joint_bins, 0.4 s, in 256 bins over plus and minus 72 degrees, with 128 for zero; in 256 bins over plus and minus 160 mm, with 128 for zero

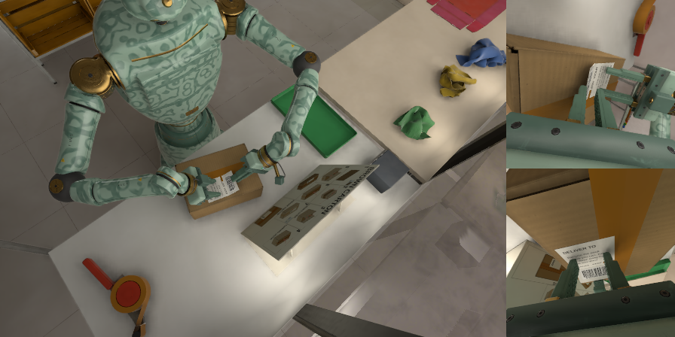R joints 69 50 -61 115 -121 79 140, 499 -121 881, 16 55 -82, -96 28 0, 40. L joints 94 24 -92 83 -70 62 10, 520 -43 898, -20 -74 -64, -17 -62 76, 14. Torso joints 237. Base. Camera 793 -232 1765, -28 27 -92, 61 79 5

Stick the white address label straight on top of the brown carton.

128 128 128 128 128 128 128 92 136 130 127 130 126 133 131 32 128 128 128 128
